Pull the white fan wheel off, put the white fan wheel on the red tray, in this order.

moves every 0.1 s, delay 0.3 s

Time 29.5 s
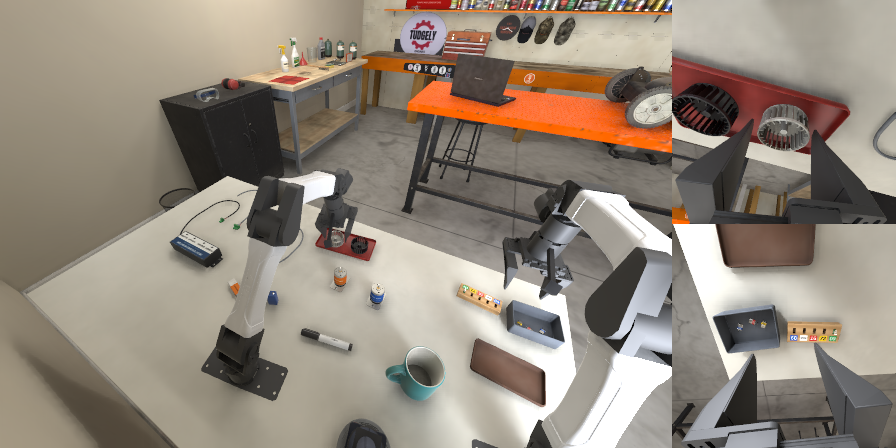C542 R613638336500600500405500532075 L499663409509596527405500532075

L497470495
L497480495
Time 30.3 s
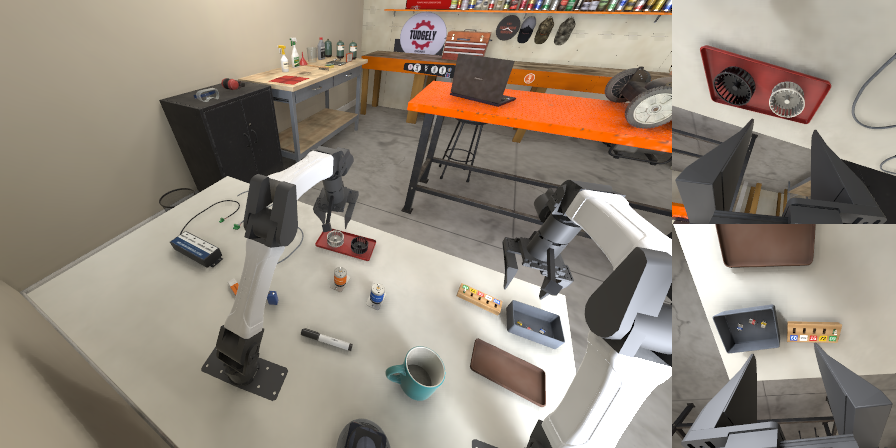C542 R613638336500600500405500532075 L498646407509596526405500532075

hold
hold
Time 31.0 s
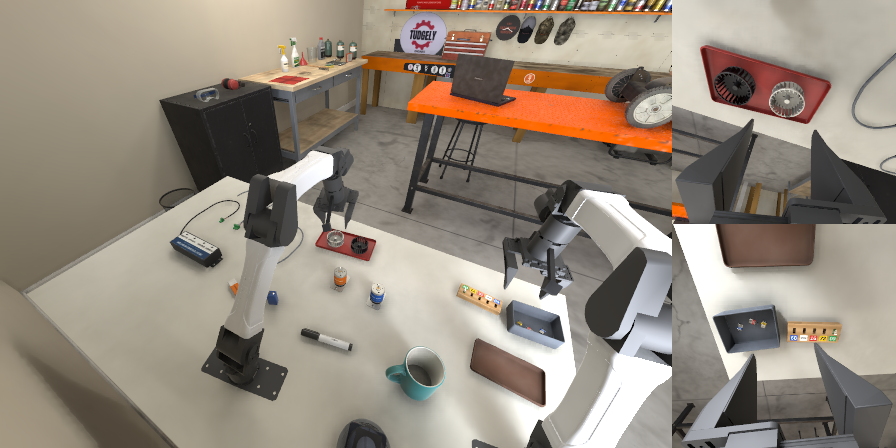C542 R613638336500600500405500532075 L498645407509596526405500532075

hold
hold
hold
hold
hold
hold
hold
hold
hold
hold
hold
hold
hold
hold
hold
hold
hold
hold
hold
hold
hold
hold
hold
hold
hold
hold
hold
hold
hold
hold
hold
hold
hold
L499499499
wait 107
done
